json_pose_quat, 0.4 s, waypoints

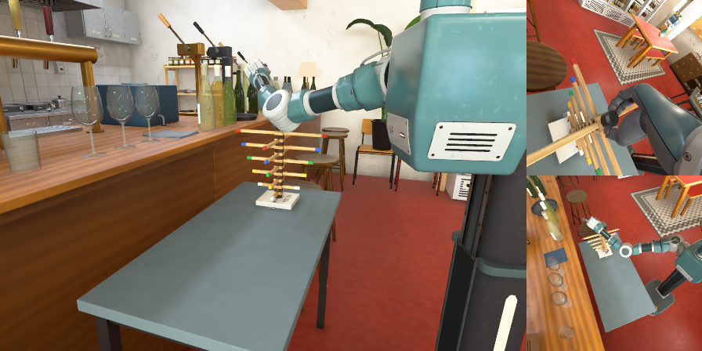R 368 -690 1058, 0 0 -100, -89 -45 0, 26, tips 15 26 124, 24 67 125, 6 66 125, -10 43 56, -22 42 51. Base. Camera 264 592 1215, 13 -95 -28, -99 -13 1
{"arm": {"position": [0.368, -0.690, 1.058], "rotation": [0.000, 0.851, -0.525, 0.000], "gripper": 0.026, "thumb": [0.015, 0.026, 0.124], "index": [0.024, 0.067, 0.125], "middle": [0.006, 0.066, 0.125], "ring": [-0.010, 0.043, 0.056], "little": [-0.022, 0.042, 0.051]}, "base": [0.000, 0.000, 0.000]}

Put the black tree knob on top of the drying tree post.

{"arm": {"position": [0.368, -0.689, 1.058], "rotation": [0.000, 0.875, -0.485, -0.001], "gripper": 0.032, "thumb": [0.015, 0.022, 0.124], "index": [0.024, 0.071, 0.125], "middle": [0.006, 0.070, 0.125], "little": [-0.021, 0.041, 0.051]}}
